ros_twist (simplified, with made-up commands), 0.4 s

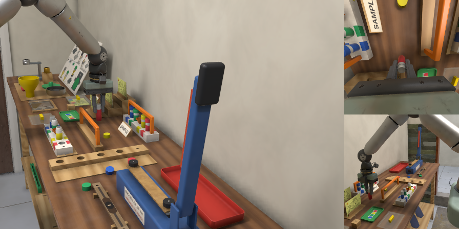R 593 116 62, 0 0 -100, -100 0 0, 21. Base. Camera 191 -1245 537, 45 83 -33, 88 -47 5

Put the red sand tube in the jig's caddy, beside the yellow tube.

twist: {linear: {x: -0.073, y: -0.079, z: 0.167}, angular: {x: 0.00, y: 0.00, z: 0.00}}
gripper: {position: 0.017}
cmd_vel: {linear: {x: 0.000, y: 0.000}, angular: {z: 0.000}}
